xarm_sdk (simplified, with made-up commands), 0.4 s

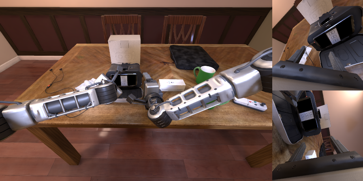R 546 -49 113, 98 14 -16, 16 -1 99, 83. L 578 121 93, 87 15 -48, -25 -69 -68, 80. Head -1 42. Camera 124 -1 445, 75 -1 -66, -1 -100 0
right.set_servo_cartesian([545.7, -49.0, 112.8, 99.1, -1.6, 97.9])
right.set_gripper_position(641)
left.set_servo_cartesian([578.1, 121.0, 93.4, -125.2, -34.3, -58.6])
left.set_gripper_position(618)
head.move(-0.9, 41.5)

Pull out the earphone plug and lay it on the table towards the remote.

right.set_servo_cartesian([561.2, -34.4, 102.1, 99.2, -0.7, 96.2])
left.set_servo_cartesian([579.6, 128.7, 98.0, -112.8, -23.6, -72.7])
head.move(-0.7, 41.5)
